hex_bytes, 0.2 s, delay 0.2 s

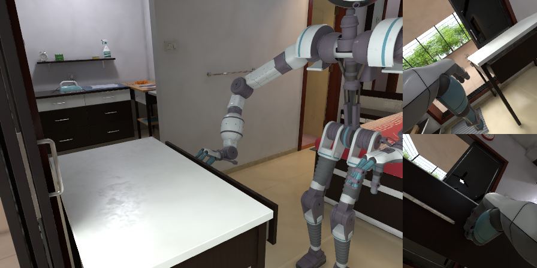R -51 643 1421, -72 51 -47, -43 -86 -28, 0, tips 20 46 152, 31 60 153, 6 59 152. L 561 495 894, -40 90 -16, 83 43 35, 115, tips 21 10 153, 30 -126 155, 6 -126 155. Base. Camera 1394, -1 30 95, 100 3 0

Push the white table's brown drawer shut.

8018628A4800800800FFF800800800800800800800800800800800800800800800099800800800800800800800800800800800800
